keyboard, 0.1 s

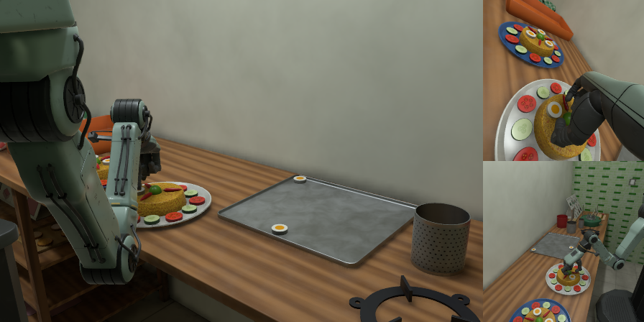R -291 478 1214, 0 100 1, 1 -1 100, 28, tips 22 24 129, 22 89 130, 8 52 89, -13 48 80. Base. Camera 547, -1 33 95, 100 4 0

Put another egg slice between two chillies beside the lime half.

> d18 r3 s9
